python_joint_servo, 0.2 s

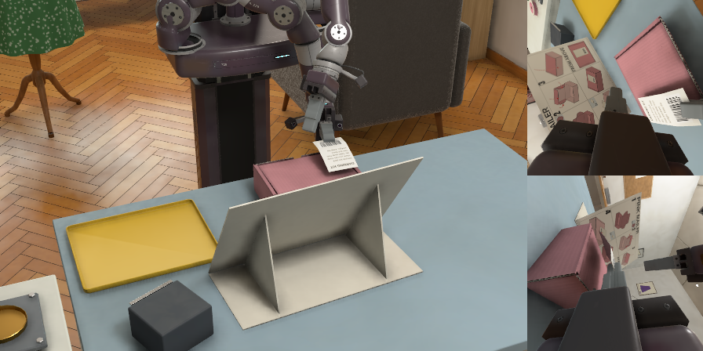R joints -59 63 36 69 75 -88 -102, 472 79 118, 96 -28 1, -1 1 100, 0. L joints -13 40 -4 111 -91 -20 -27, 544 -1 208, 41 -45 -79, -54 58 -61, 0. Torso joints 790. Base. Camera 2007 -586 1044, -81 26 -52, 32 95 -2
right.servo_j([-1.033, 1.108, 0.628, 1.198, 1.315, -1.533, -1.775])
right.gripper.move(0.000)
left.servo_j([-0.227, 0.695, -0.064, 1.931, -1.595, -0.354, -0.466])
left.gripper.move(0.000)
torso.move(0.790)
base.move(0.000, 0.000, 0.000)

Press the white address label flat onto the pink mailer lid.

right.servo_j([-1.022, 1.091, 0.646, 1.222, 1.302, -1.536, -1.750])
left.gripper.move(0.001)
